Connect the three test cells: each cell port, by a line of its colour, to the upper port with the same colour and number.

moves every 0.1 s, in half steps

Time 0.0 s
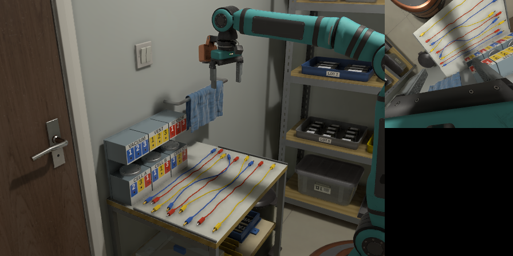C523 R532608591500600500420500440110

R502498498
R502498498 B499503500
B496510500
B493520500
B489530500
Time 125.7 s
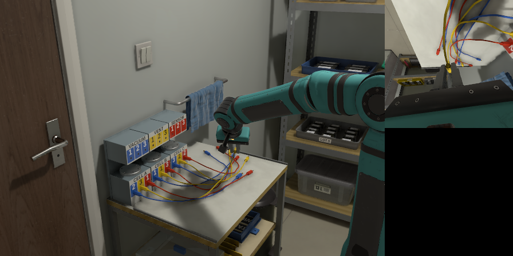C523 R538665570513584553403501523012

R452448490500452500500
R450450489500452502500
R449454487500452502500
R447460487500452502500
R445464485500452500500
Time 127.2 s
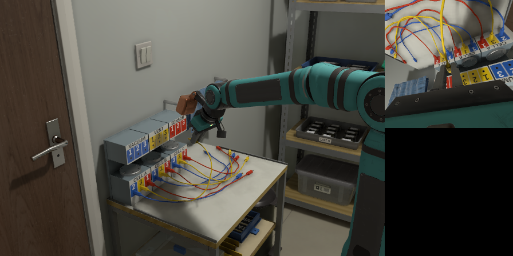C523 R500651562462584538430501428012

R429514520500462500500
R445512523500474500500
R465508518500484502500
R482502509500494502500
R492500504
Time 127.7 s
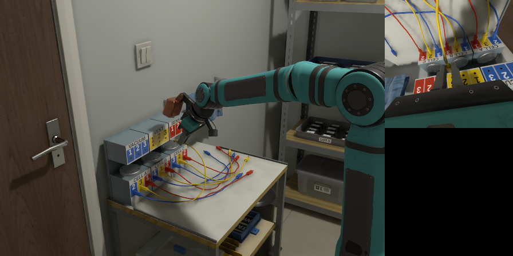C523 R489654566455584530444501417012

hold
hold
hold
R500496500
R490496509500502500500
R477496519500506500500
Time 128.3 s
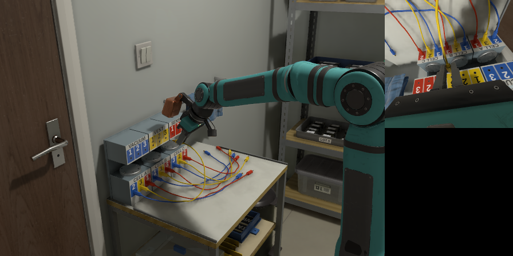C523 R488654567455584530444500417012

R469498522
R469500520
R473498517
R477496515
R481498513
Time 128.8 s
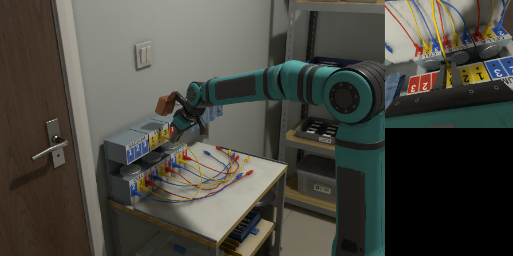C523 R483654571456584531442500418012

R483498511
hold
R492498504
hold
hold
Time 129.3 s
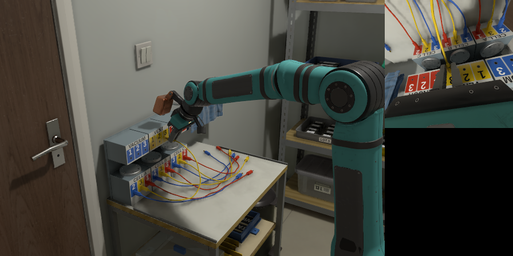C523 R481653572457584531442500418012

hold
hold
R488498505
R479498511
R475500515
R473500515
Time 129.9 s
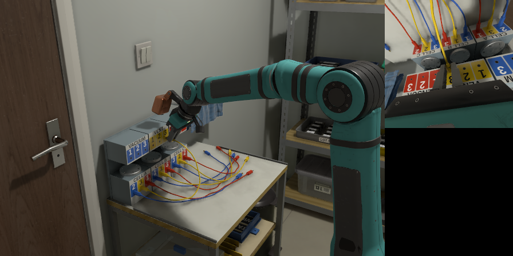C523 R480653573457585531442500418012

R475500515
hold
hold
hold
hold
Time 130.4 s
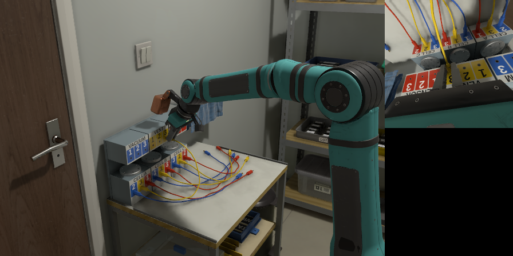C523 R479653574458586530443500418012

hold
hold
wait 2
R482500509
R486500505
R494500500
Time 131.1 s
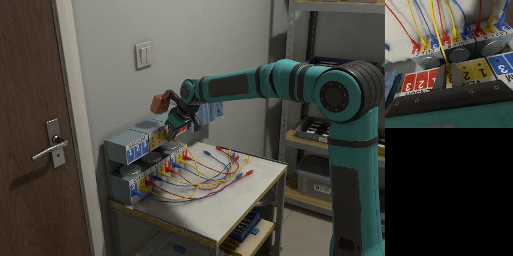C523 R479653574458586530443500418012

R500500496
R504500494
R506500492
hold
hold
hold
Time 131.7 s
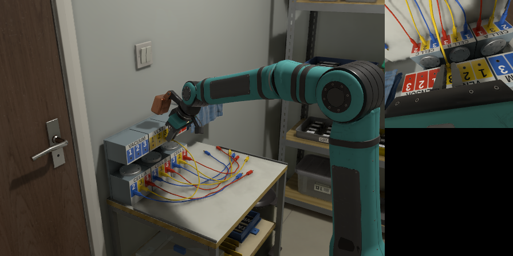C523 R479654574456584532442501418012

R506494492498500500510
R506490492498500500508
R506482492
R504478496500502500500
R508474494500508500500
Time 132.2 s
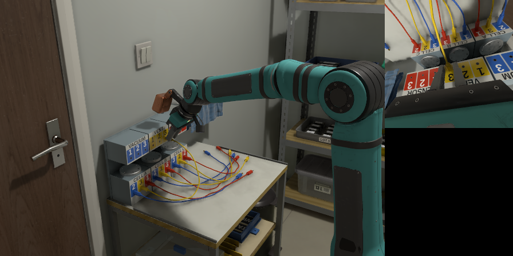C523 R480652573456584532442500418020

R519468489500514500500
R535464480500524500500
R551466473500532500500
R567472473500542500500
R579480480500546500500
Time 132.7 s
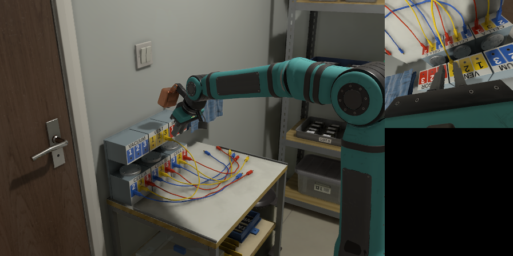C523 R485646570460584537431500427020

R586492492500548500500
R590502505500548498500
R593508513500550498500
R595512515500550498500
R595516517500550500500
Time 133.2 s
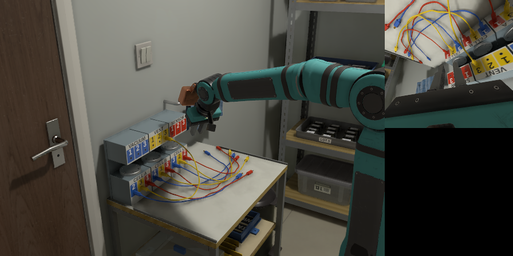C523 R503646570475584548411500455020

R593520517502550500500
R589526519502550498500
R587532518500550498500
R583538520500550498500
R579544520500550498500
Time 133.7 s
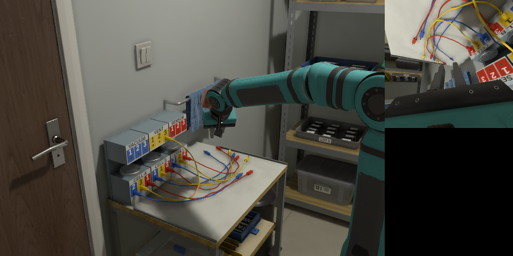C523 R523652574495584554400500492020

R573548520500548498500
R571556520500548498500
R567560519500550500500
R563564519500550500500
R559568519500550498500
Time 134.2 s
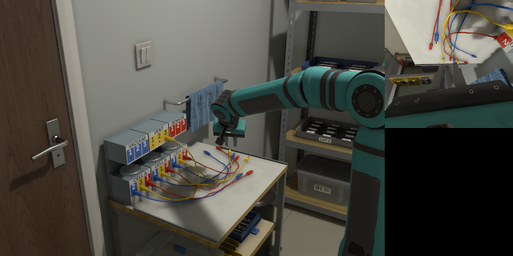C523 R537663578514584552404500526020

R559570519500550498500
R559570519500550498500
R559570519500548498500
R557570519500548498500
R553574517500546500500
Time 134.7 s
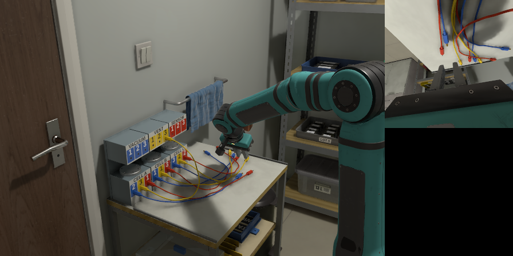C523 R549678583531584544418500558020

R540574510500538500500
R526570505502528500500
R512552501500516498500
R506532498
R502514498
